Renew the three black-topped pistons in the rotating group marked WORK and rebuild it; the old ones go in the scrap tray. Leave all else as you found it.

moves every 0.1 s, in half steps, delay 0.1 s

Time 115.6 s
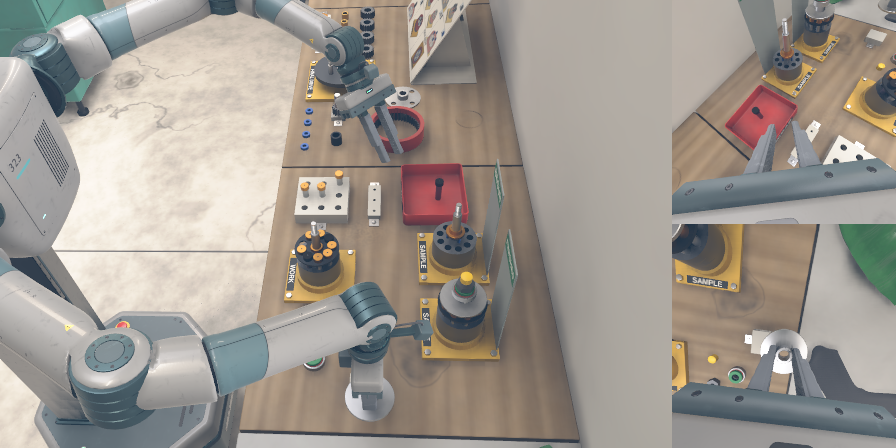C549 R499750365500600500495500400029e418670337 L515738504536582455422501438030e421669583

L367522518500524502500
L379544517500522502500
L409554512500518502500
L444552506
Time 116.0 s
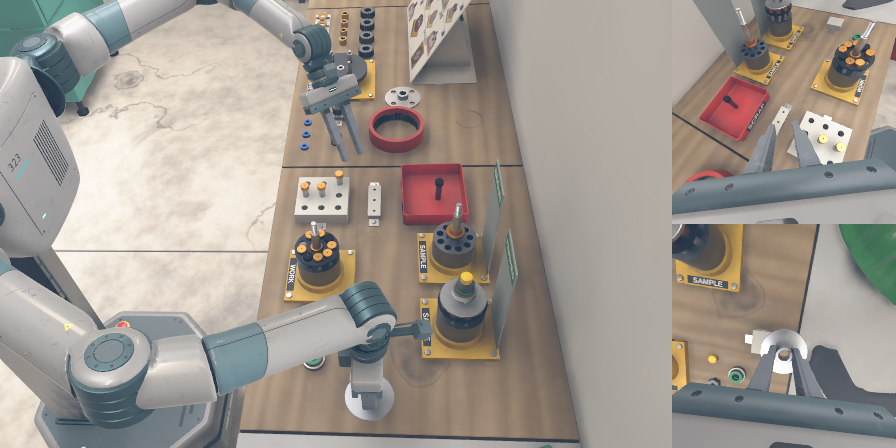C549 R499750365500600500495500400029e418670337 L493741507529582451414501450030e409671596

L476536503
L490520499
L496506498500500500500
hold
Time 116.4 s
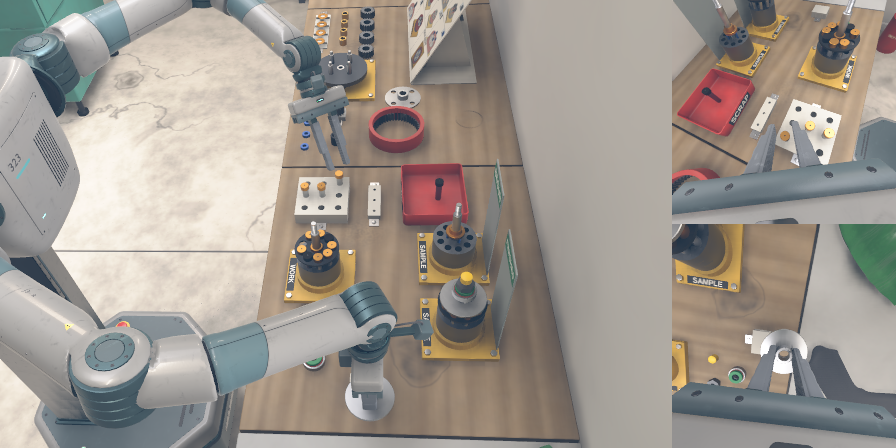C549 R499750365500600500495500400029e418670337 L486749508526582449411500454030e406674598

hold
hold
hold
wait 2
L500496498
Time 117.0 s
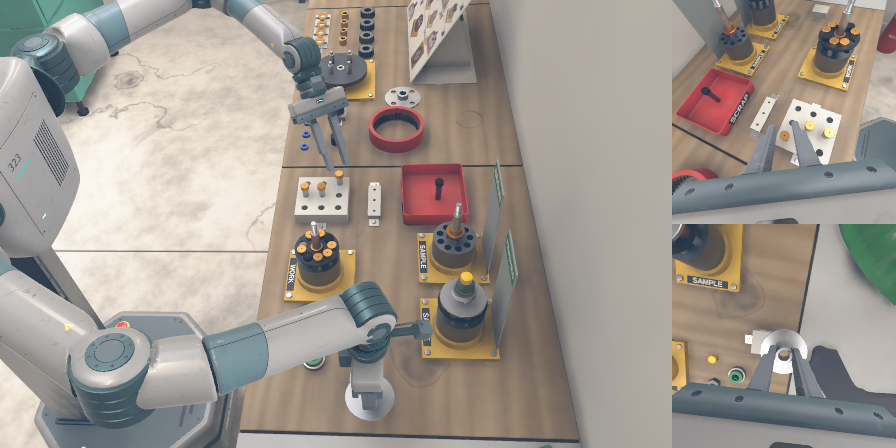C549 R499750365500600500495500400029e418670337 L486749508526582449411500454030e406675598

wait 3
L498498500
hold
L498500500
L498512500
